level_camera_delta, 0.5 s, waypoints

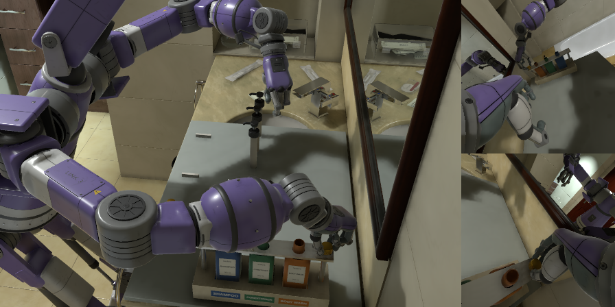R 198 743 664, 0 100 0, 85 0 52, 19, tips 14 29 124, 24 63 126, 6 63 124, -10 40 65. L 105 644 1043, 0 100 1, -20 -1 98, 32, tips 16 -15 109, 16 -79 109, 6 -44 74, -10 -40 66. Base. Camera 921, 0 60 80, 100 0 0

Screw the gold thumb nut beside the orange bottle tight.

R501499501501582500484t503513496i499491498m500494498r500500494 L500500500500500500501t500500500i500500500m500500500r500500499
